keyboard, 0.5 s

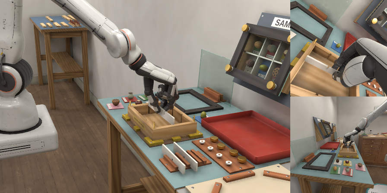R 61 478 1234, 7 100 -1, 95 -7 30, 0, tips 21 56 176, 33 76 178, 8 79 177, -15 61 79, -32 59 72. Base. Camera 555, 0 33 94, 100 -1 0

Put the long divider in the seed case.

> a1 f7 s1 x1
